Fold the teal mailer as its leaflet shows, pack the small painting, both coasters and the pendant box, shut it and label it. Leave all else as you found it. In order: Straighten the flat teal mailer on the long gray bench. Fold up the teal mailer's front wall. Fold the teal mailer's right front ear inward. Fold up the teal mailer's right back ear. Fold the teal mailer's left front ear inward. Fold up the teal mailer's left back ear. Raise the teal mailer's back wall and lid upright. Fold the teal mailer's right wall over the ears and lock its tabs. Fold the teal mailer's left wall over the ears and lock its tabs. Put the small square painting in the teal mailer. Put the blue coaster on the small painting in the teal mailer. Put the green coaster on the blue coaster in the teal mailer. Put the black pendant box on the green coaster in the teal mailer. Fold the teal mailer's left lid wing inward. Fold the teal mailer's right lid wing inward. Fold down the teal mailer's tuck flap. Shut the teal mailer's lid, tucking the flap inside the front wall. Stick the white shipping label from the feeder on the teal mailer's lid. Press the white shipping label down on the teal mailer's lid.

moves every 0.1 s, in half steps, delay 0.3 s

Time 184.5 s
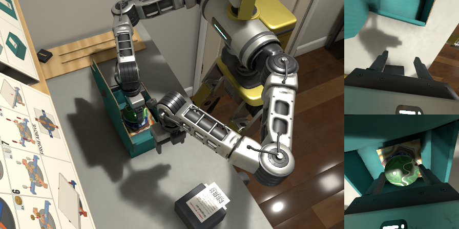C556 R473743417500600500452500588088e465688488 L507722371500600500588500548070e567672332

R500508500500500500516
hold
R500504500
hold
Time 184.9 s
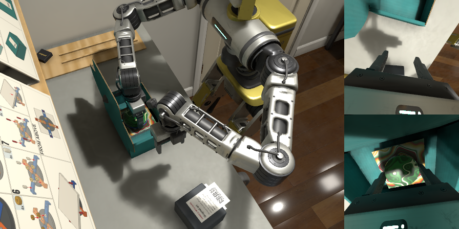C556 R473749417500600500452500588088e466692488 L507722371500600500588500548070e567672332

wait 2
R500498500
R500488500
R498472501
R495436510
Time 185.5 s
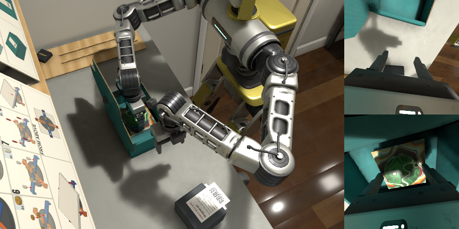C556 R473750417500600500452500588104e466692488 L507722371500600500588500548070e567672332

R491410523
R479422558
R468452591500504500481e484470591
R460474609500518506500
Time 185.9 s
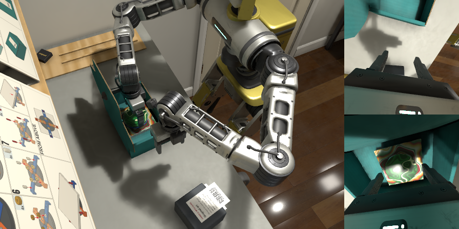C556 R473742417500600500452500588104e465689489 L507722371500600500588500548070e567672332

R455484613501532513500
R455490613502540514500
R452490613502542514500
R451490611500540516500
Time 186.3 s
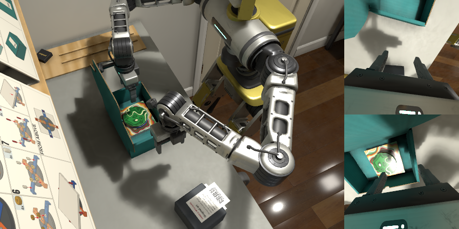C556 R467730435498600499458500591085e462682507 L507722371500600500588500548070e567672332

R448490611500540516500
R444492610500540516500
R439492606500540516500e543480580
R436492603500542516500
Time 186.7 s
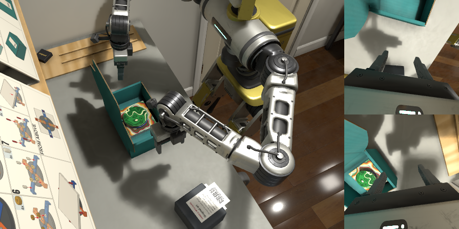C556 R456727460486599502487496599085e467680531 L507722371500600500588500548070e567672332

R433492603500542516500
R432494604500540516500
R435494596500538516500
R461496558501524510500
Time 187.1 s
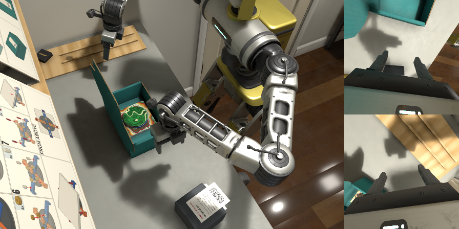C556 R443725484476597508519497598085e476677549 L507722371500600500588500548070e567672332

R487498519
hold
hold
R502500499
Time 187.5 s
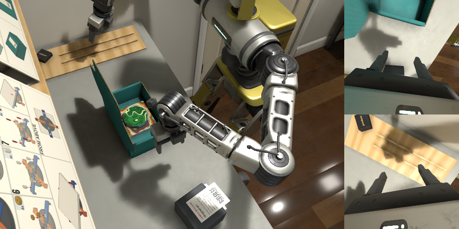C556 R431724503470594515544500590085e483676557 L507722371500600500588500548070e567672332

hold
R502500499
R502500499
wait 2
B500500501
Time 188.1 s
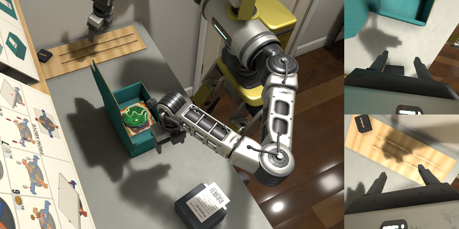C556 R431724503469594515544500590085e483676557 L507722371500600500588500548070e567672332

B500500511
B500500528
R500500497 L502500499 B500500543
B500500548
L502500499 B500500541
R500500500 B500500525
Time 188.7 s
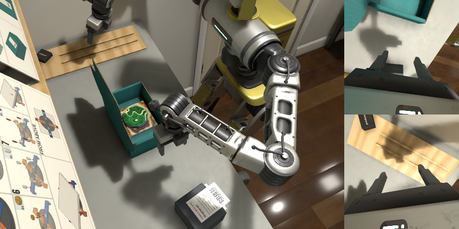C556 R430724497469594514540500592085e480676554 L510722369500600500586500551070e572672332

L498500501
R500500503
hold
hold
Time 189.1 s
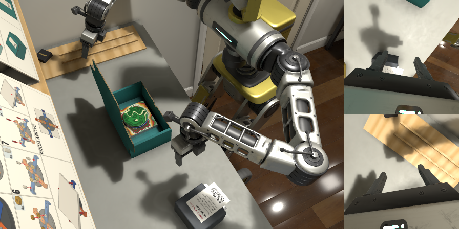C556 R426724480467594510529500596085e469676542 L522722362500600500579500561070e588672333

hold
R454510514501506504500
R406520529504512507500
R390526535504512507500
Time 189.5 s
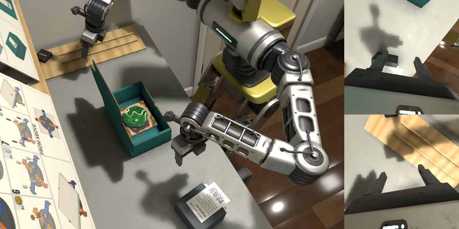C556 R426724480467594510529500596085e469676542 L521722362500600500579500561070e587672333

R391526534504512507500
R391526534504512510500
R391526534504512510500
R391528534504514510500
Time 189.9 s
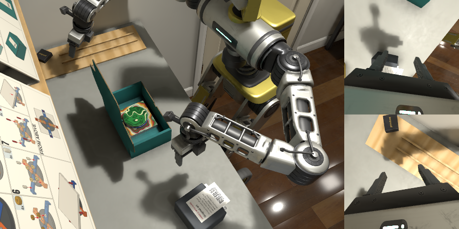C556 R410728485465592514536499593085e467677539 L521722362500600500579500561070e587672333

R393532532504512510500e475514437
R406534529504510510500e473510433
R416532525502510509500
R435526520502508506500
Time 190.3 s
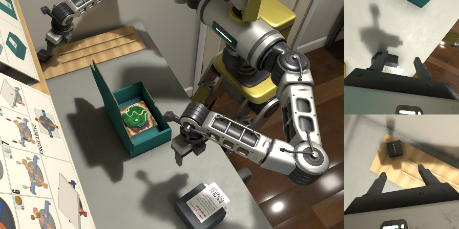C556 R387734493461590520545499589085e462681530 L521722362500600500579500561070e587672333

R465514509
hold
R499498498500500503500
hold
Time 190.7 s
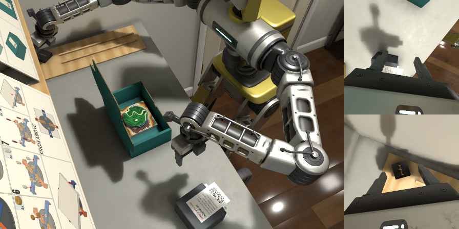C556 R369741499458587525552500586085e457683514 L521722362500600500579500561070e587672333

hold
hold
R499538498500494500500
R496572495500490500500
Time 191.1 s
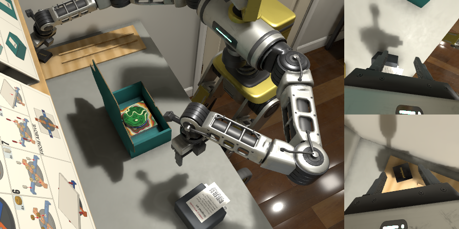C556 R368741499457587526552500586085e457684512 L521722362500600500579500561070e587672333

R496566495
R499538498500498500465
R500518500
R500510500
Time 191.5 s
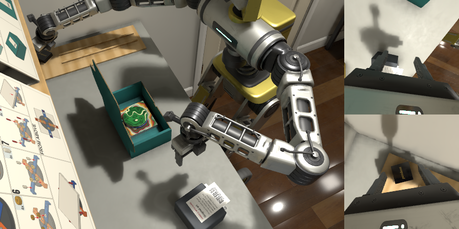C556 R367749499456587524548500587085e457687510 L521722362500600500579500561070e587672333

hold
hold
R500508500500500500494
hold
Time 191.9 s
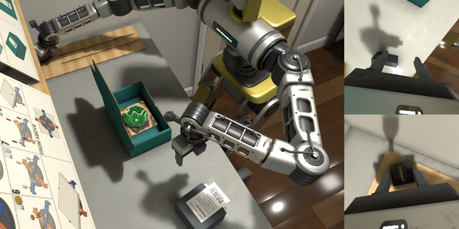C556 R367753498456587524548500588054e458690508 L522722362500600500579500561070e587672333

R500502500
R503488497
R518454493
R535420488
R560426480500494500500
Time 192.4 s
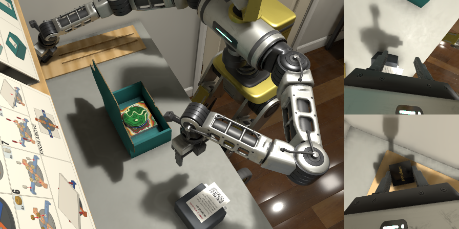C556 R367753498456586524548500588054e458690508 L521722362500600500579500561070e587672333

R579450471500486500500e521468582
R592466468499480498500
R603468463500476497500
R612470458502470499500
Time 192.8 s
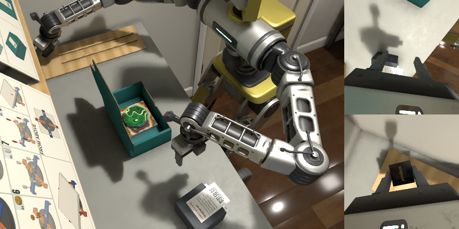C556 R375741495455586523546500589054e459684521 L521722362500600500579500561070e587672333

R618474456500468500500
R619478457499468498500
R618480456500468497500
R618482456500468497500
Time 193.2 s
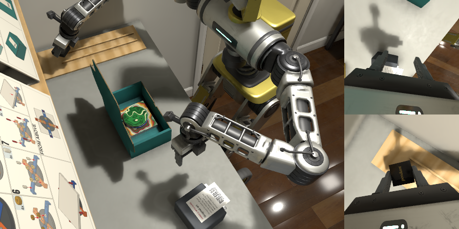C556 R396734487451586515529500596054e466679537 L521722362500600500579500561070e587672333

R619484454502466499500
R620486452500466500500
R616490444499468498500
R607494434500468497500e475508466
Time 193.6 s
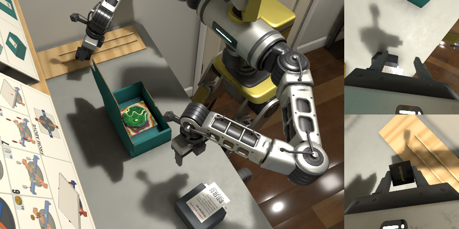C556 R422729477450586502505500600054e471677545 L521722362500600500579500561070e587672333

R595498414502466499500e456516435
R581504401500466500500e450524409
R566510390500468500500e449528393
R556512385500472500500e456526379
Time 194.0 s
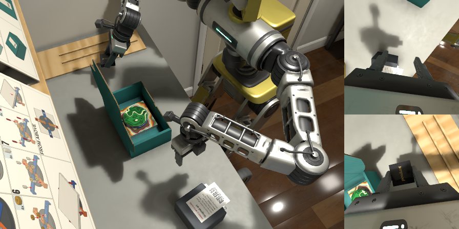C556 R447727465451587490480500598054e470678543 L521722362500600500579500561070e587672333

R552514383499480498500
R549514383499488498500
R549514386500494500500
R544512404
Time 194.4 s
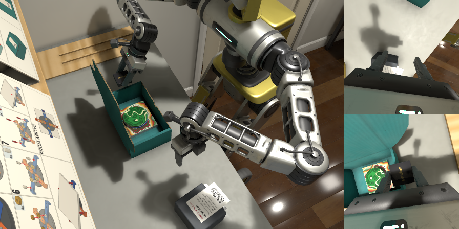C556 R462728442454587479458499591054e459684519 L521722362500600500579500561070e587672333

R525506449
R508500488
hold
hold
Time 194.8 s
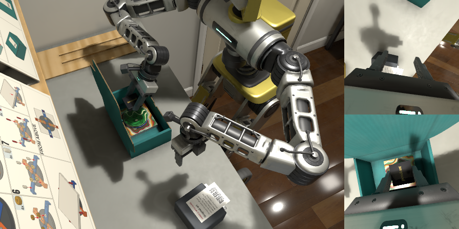C556 R472731418456587477453499588054e457689491 L521722362500600500579500561070e587672333

hold
hold
R497500500
R497500500e497492503
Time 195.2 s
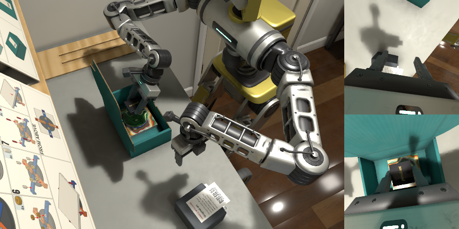C556 R473732416456587477453500588054e458690489 L521722362500600500579500561070e587672333

hold
hold
R500524503
R498548501
R500556500
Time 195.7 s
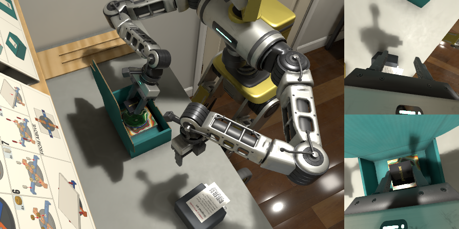C556 R473731416456587476452500588054e457689489 L521722362500600500579500561070e587672333

R502552499
R502540499
R500528500
R500518500
